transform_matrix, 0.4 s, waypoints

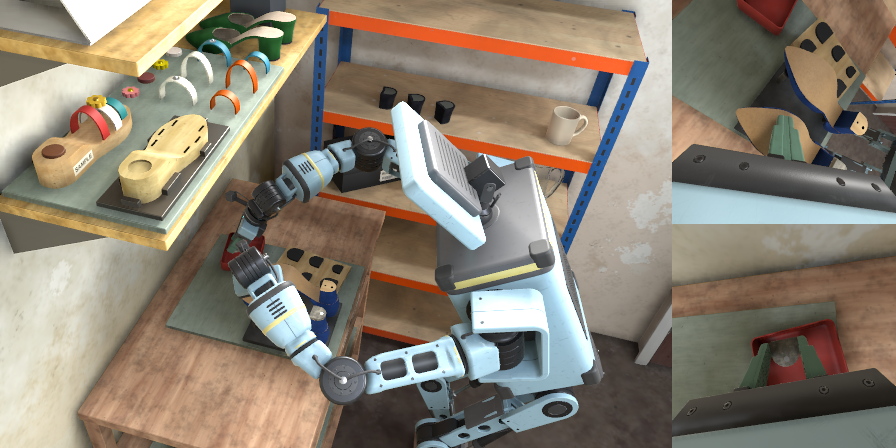R 739 -147 74, 49 0 -87, 0 -100 0, 38. L 595 89 150, -7 -47 -88, -94 -27 22, 0. Base. Camera 374 1098 1283, 5 -75 -66, -99 -12 6
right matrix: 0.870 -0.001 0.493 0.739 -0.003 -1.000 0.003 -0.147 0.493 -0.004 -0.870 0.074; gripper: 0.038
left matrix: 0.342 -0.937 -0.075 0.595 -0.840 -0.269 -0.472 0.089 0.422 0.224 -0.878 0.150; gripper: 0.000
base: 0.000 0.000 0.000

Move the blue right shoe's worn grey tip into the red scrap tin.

right matrix: 0.869 0.009 0.494 0.749 0.005 -1.000 0.009 -0.148 0.494 -0.005 -0.869 0.041; gripper: 0.025
left matrix: 0.352 -0.931 -0.093 0.595 -0.847 -0.274 -0.456 0.089 0.399 0.239 -0.885 0.129
